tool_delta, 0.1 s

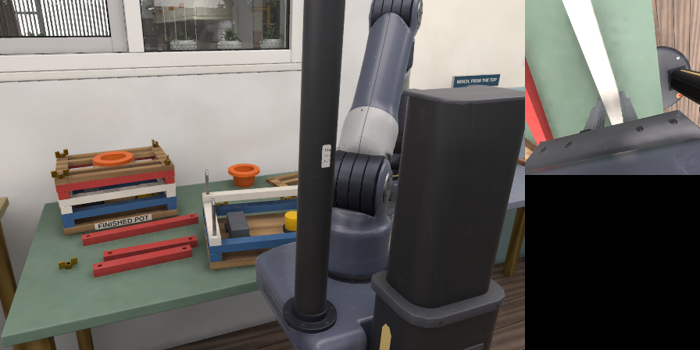R 345 502 1031, 0 100 0, 35 0 -94, 27. Base. Camera 549, 0 34 94, 100 0 0

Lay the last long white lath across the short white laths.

R498501443500500500473 B500500500
